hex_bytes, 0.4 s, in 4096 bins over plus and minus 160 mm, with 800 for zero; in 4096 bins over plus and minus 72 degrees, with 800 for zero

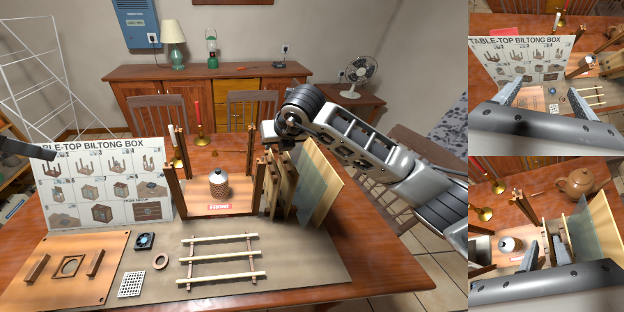R 119 320 422, -3 84 54, 100 -3 9, 30. L -383 205 254, 13 82 56, 98 0 -22, 90. Base. Camera 610, 0 65 76, 100 0 0

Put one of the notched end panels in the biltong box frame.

70F8039857F77FF80CBB48008008008008008002F2800800800
